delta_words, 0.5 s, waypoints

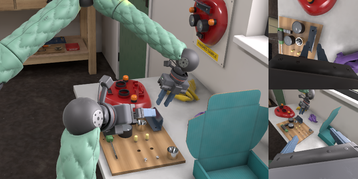R 13 517 821, 53 43 73, 83 -42 -36, 110. L 140 718 1249, -37 93 7, 90 34 28, 26. Camera 1608, 2 47 88, 100 -4 0

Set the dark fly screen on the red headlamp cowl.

R right 0 L left 18 down 60 near 2 tipaway 0
